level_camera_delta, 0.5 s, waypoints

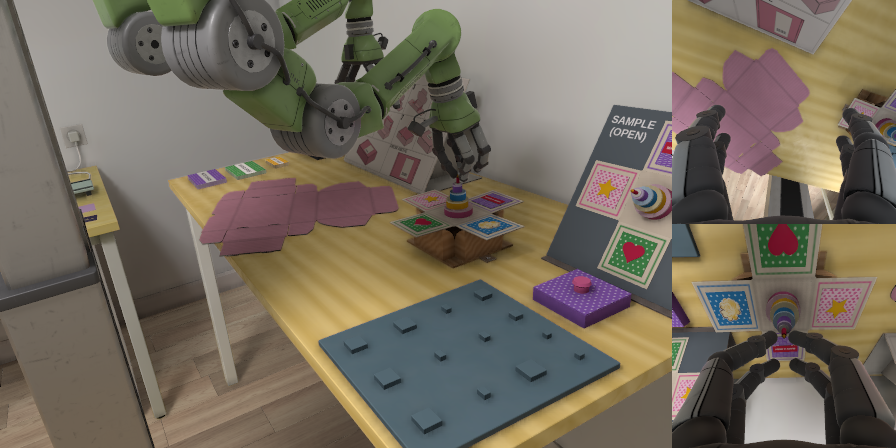R 215 321 960, 23 97 12, -46 0 89, 11, tips 19 -14 146, 18 13 146, -18 14 145, -18 -13 145. L 46 227 1223, 0 100 0, 73 0 -69, 126, tips 18 74 147, 18 -74 147, -18 -74 147, -18 74 147. Base. Camera 476, -4 39 92, 99 10 0

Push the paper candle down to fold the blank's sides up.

R500506500500500500498t500503501i500498501m500499501r500501501 L500500499 B500500500
